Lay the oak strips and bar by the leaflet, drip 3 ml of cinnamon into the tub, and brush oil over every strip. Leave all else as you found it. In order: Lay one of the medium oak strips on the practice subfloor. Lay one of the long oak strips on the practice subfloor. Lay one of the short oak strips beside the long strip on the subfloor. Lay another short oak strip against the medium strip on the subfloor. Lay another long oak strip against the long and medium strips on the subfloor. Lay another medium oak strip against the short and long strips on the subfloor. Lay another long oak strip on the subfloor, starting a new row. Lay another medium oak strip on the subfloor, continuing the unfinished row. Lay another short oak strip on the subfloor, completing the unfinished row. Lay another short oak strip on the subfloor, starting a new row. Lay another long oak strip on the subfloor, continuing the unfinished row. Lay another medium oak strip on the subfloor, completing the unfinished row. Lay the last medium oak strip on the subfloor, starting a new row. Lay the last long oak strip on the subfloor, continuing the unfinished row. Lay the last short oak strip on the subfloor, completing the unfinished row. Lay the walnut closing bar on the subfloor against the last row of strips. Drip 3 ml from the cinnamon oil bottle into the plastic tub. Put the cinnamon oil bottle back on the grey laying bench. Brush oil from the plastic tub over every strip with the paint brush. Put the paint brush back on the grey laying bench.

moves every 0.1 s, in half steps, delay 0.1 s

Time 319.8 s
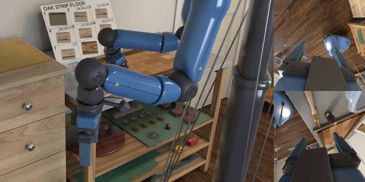C527 R494681643525583551437474573094e558631624 L480662462500600500506500600094e542629506

hold
hold
hold
hold
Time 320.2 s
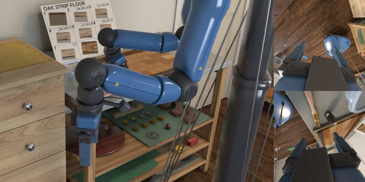C527 R494681643525583551437474573094e558631624 L480662462500600500506500600094e542629506

hold
hold
hold
hold
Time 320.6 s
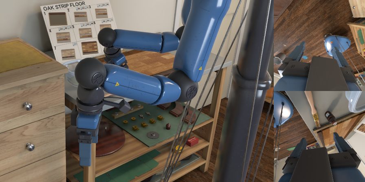C527 R494681643525583551437474573094e558631624 L480662462500600500506500600094e542629506

hold
hold
hold
hold
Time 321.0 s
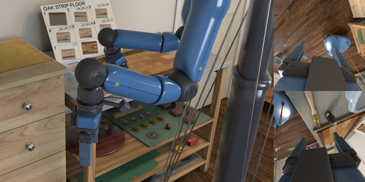C527 R494681643525583551437474573094e558631624 L480662462500600500506500600094e542629506

done
